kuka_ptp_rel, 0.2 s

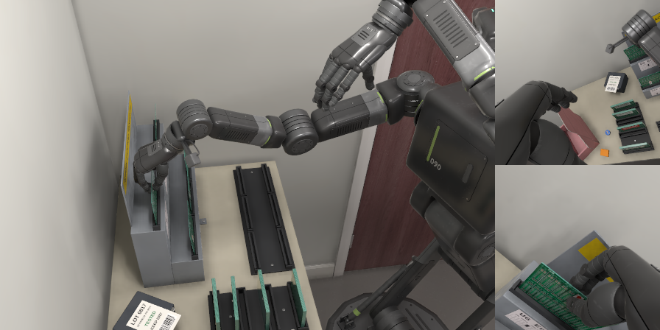R joints 74 12 -14 46 6 -79 9, 717 -312 1128, 5 -11 -99, 98 -20 7, 0, tips 15 41 124, 23 53 125, 6 51 125, -10 43 56, -22 41 51. L joints 138 1 -75 70 -84 108 -108, 364 -71 1452, 0 0 -100, -100 0 0, 96, tips 15 12 123, 21 -106 124, 4 -106 125, -13 -107 122, -28 -104 102. Torso joints 377. Base. Camera 862 552 1960, -32 -67 -67, -91 42 0

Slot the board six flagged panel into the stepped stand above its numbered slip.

R: PTP_REL {A1 -0.46, A2 -0.06, A3 0.24, A4 0.15, A5 0.14, A6 0.40, A7 0.26}
